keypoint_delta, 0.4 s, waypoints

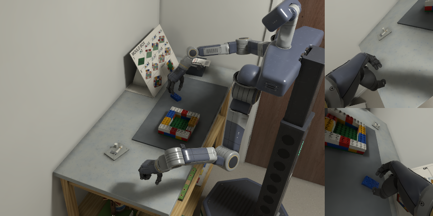R 112 1204 1702, 0 100 0, -80 0 -60, 39, tips 15 20 124, 24 73 126, 6 74 126, -10 40 66, -21 39 60. L -12 1191 1025, 0 100 -1, 83 -1 -56, 39, tips 15 -19 124, 24 -73 125, 7 -73 125, -10 -40 66, -21 -39 59. Base. Camera 1269, 2 62 79, 100 -3 0

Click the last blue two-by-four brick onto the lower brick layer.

R500515502495500499504500503t500500500i500500500m500500500r500500500l500500499 L500500500505500497497500502t500500500i500500500m500500500r500500500l500500500
